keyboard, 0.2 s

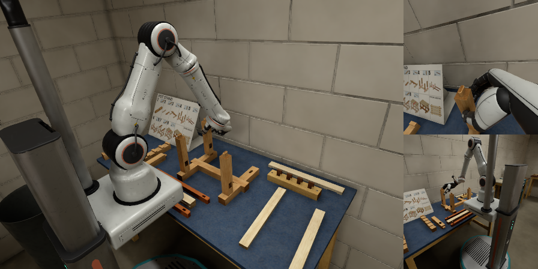R -27 609 1171, -52 71 47, 69 2 72, 30, tips 21 42 176, 34 92 177, 10 93 177, -14 61 80, -31 60 73. Base. Camera 804, -5 47 88, 100 10 0

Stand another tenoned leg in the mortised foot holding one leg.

> f5 x15
